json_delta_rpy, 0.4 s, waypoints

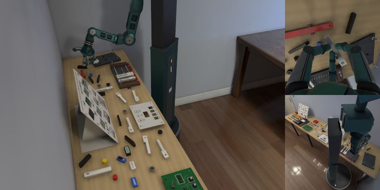R 391 256 93, 23 -10 -97, 11 -99 13, 14, tips 0 -14 150, 15 9 152, -12 7 150. Base. Camera -822 1468 954, 43 -70 -58, -86 -50 -3

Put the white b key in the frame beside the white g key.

{"arm": {"position": {"x": -2.2, "y": -1.2, "z": 1.3}, "rotation": {"roll": 0.0, "pitch": -0.2, "yaw": 0.0}, "grip": 0.00, "thumb": {"thumb_x": 0.0, "thumb_y": 6.6, "thumb_z": -3.2}, "index": {"index_x": -12.2, "index_y": -6.8, "index_z": -6.5}, "middle": {"middle_x": 9.1, "middle_y": -4.9, "middle_z": -5.2}}, "base": {"forward": -101.2, "left": 6.2, "turn_left": -7.2}}
